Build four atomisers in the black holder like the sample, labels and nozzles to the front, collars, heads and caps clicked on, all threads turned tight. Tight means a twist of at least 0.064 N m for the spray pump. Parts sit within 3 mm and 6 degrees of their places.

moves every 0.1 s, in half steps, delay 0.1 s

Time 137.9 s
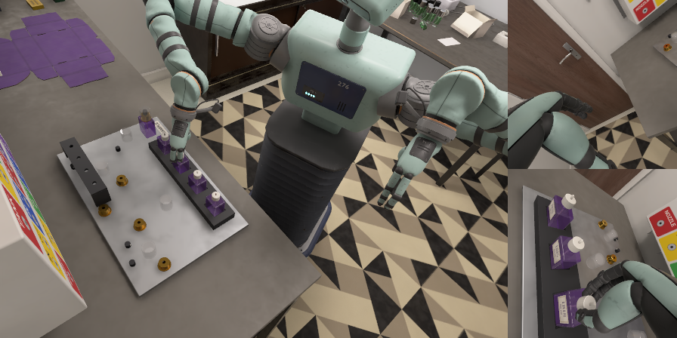C550 R473672393497598518458515411014t513527604i520553605m506554605e450604469 L585617338500600500550500587081t513510603i518411604m503410605e668593349

R497496502501610502500
R498496504501602502500
R499498503501564502500
hold
hold
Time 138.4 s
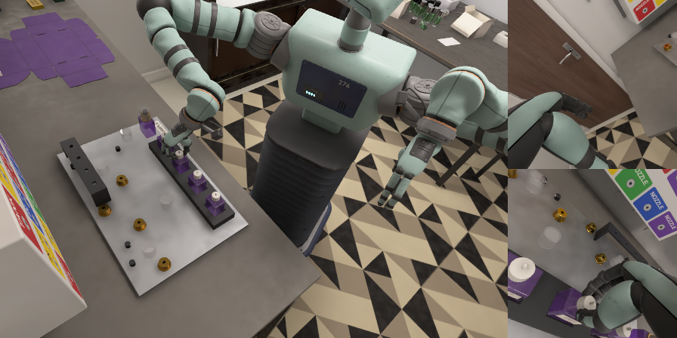C550 R472672393510598514406514468014t512527604i520553605m506554605e451602455 L585617338500600500550500587081t513510603i518411604m503410605e669593349

hold
R502496503500502500500
hold
Rt501508497i500496499m499496498
Rt500503500i500499500m500498500
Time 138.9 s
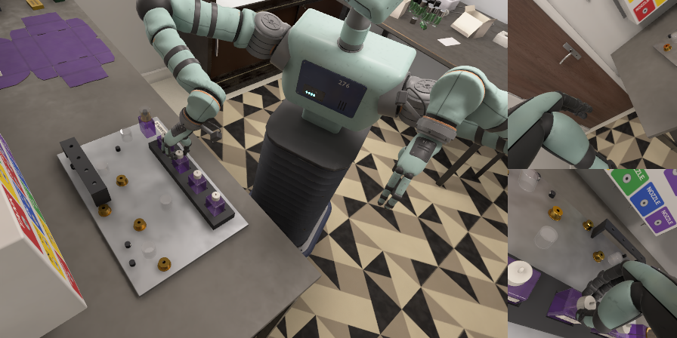C550 R473672394510598514406514469014t512527604i520553605m506554605e452602455 L585617338500600500550500587081t513510603i518411604m503410605e669593349

R501496502500498500500t500499500i500501500m500501500
Rt500499500i500501500
R501498502500490500500t500499500i500502500m500502500
R503498501500452500500t500498500i500503500m500502500
R503496501500412500500t500497500i500504500m500504500
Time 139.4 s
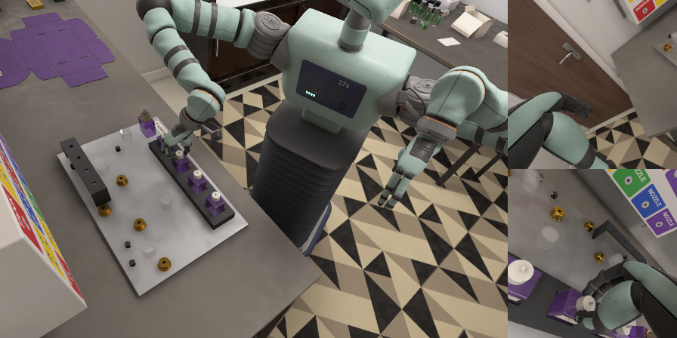C550 R473672393509598515409515461019t512524604i520555605m506556605e451603458 L585617338500600500550500587081t513510603i518411604m503410605e669593349

R502496503500394500500i500502500m500502500
R504496502500390500500
R504498502500390500500t500498500
R504498502499390498500m500501500
R504496502499390498500t501498500i500501500
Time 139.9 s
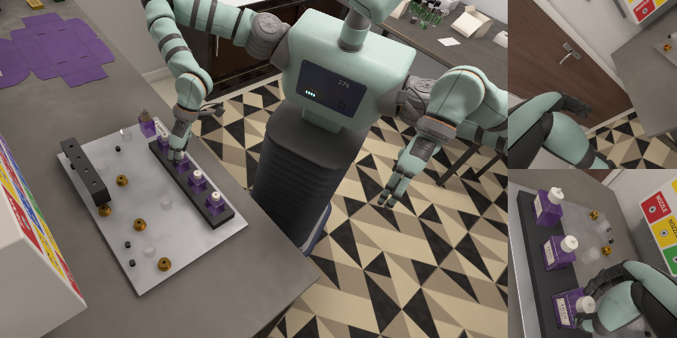C550 R473672394492598517483516403025t512521604i520558605m506558605e451603475 L585617338500600500550500587081t513510603i518411604m503410605e669593349

R502496503497390499500
R502496503497392499500
R501496502499392498500e497510479
R501496502500390500500
R502496503500390500500
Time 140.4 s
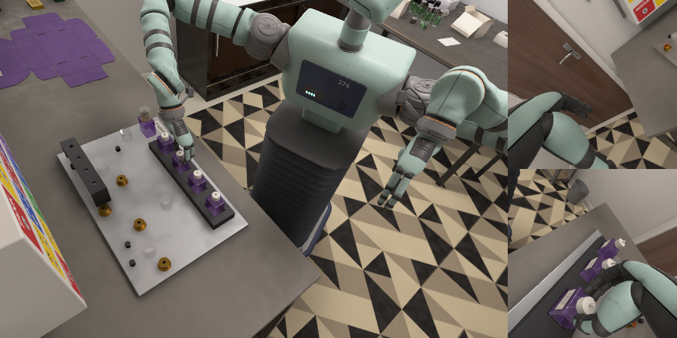C550 R473672394482598502575515435027t513520604i520559605m506559605e451605474 L585617338500600500550500587081t513510603i518411604m503410605e668593349

R501496506500390500500
R501498506500390500500e495520438
R500498504500392500500
R499496503500400500500
R499496503501436502500
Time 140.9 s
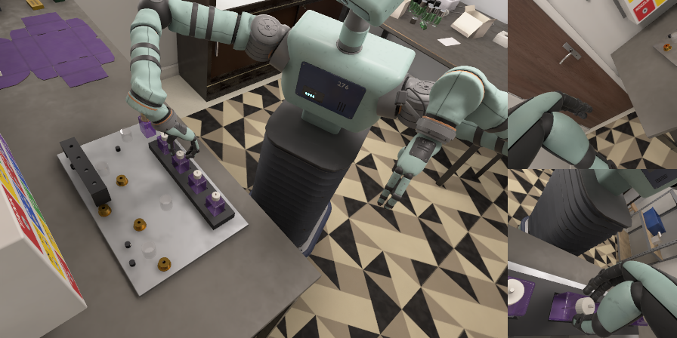C550 R473672394490598485594514530027t513519604i520559605m506559605e450610460 L585617338500600500550500587081t513510603i518411604m503410605e668594349

R501498502501476502500
hold
hold
hold
hold
